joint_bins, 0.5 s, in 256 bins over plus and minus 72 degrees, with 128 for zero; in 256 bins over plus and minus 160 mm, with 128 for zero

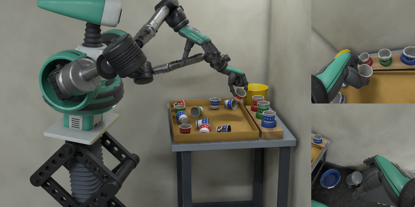R joints 121 28 -77 110 -98 100 -101, 431 -6 387, 0 0 -100, 100 0 0, 96, tips 15 -12 123, 21 106 124, 4 106 125, -13 107 122, -28 104 102. L joints 4 58 17 103 41 -70 49, 511 512 132, 21 -15 -96, -75 -66 -6, 24, tips 15 -20 124, 15 -74 125, 6 -44 66, -10 -41 59, -22 -41 54. Torso joints 251. Base. Camera 719 -1469 748, -28 91 -32, 96 28 -4

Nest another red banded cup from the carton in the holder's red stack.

128 128 128 128 128 128 128 255 128 128 128 128 128 128 128 128 128 128 128 128 128 128 128 145 119 132 103 147 145 121 22 128 128 128 128 128 128 128 128 128 128 128 128 128 128 128 128 128 128 128
